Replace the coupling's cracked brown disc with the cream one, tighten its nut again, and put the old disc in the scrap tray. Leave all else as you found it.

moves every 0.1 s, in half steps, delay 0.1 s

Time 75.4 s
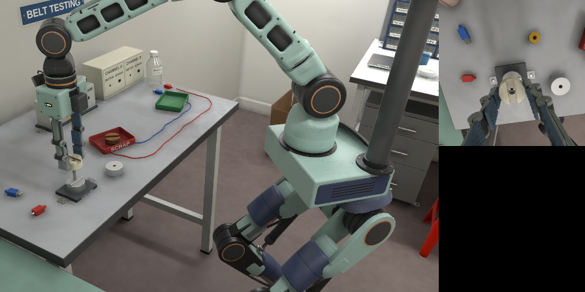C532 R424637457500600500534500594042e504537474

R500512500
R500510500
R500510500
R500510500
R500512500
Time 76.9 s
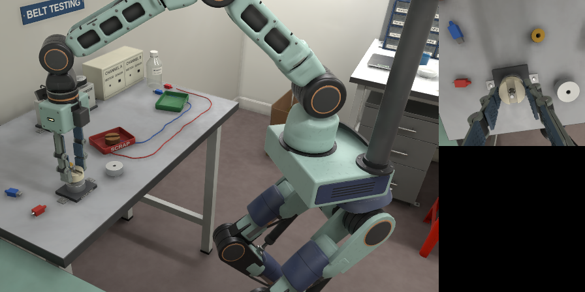C532 R424646457500600500535500594042e501539474

R500510500
R500510500
R500510500
hold
hold
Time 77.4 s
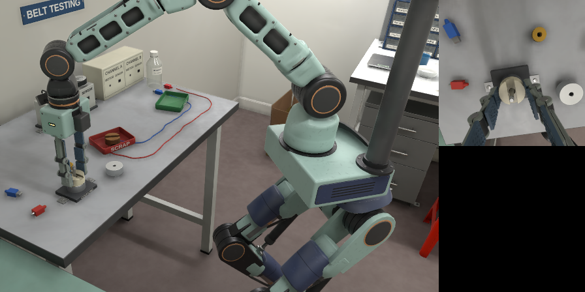C532 R424648457500600500535500594042e501540474

R498502499500500500511
hold
hold
hold
R500498500
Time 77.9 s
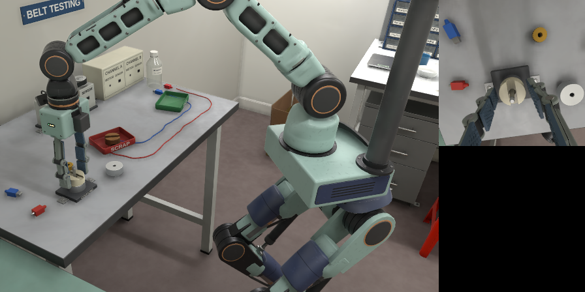C532 R424649457500600500535500594053e500540474

R500492500500496500500
R500484500500492500500
R500470500500486500500
R500460500500480500500
R500456500500476500500
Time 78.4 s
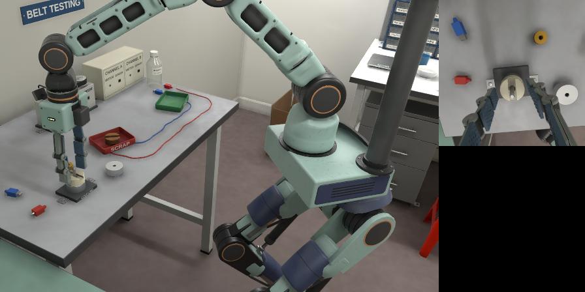C532 R424643457500600500525500597053e502538475

R502456501500476500503
R509464510500476500500
R518474521498474499500
R529484533498470499500
R538492543500468500500
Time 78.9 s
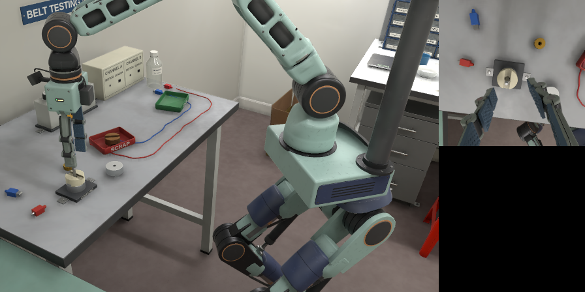C532 R429634462500600499496501600056e507532479

R545496547501466498500
R547500548501466498500
R542508544500466500500
R537516540500466500500
R529526533500466500500
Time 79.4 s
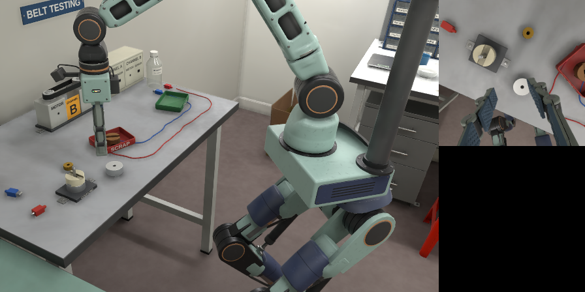C532 R439635473500600499467500595056e516525486

R523536525501466498500
R516538516503470499500
R508538507500476500500
R503528503500484500500
R501518503500492500500
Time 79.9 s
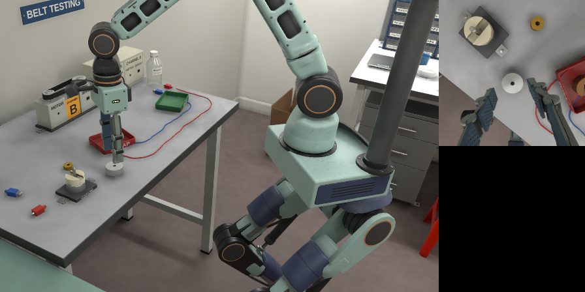C532 R443645477500600500445500583056e515526489

R500508500500496500500
hold
hold
hold
R498510499
R498522499
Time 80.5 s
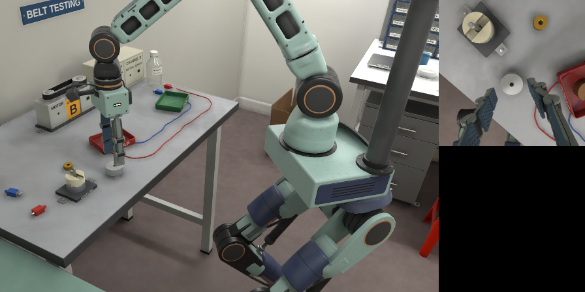C532 R443646477500600500443500582056e514527490

R500530500
R501532498
R501528498
R500522500
R499512502
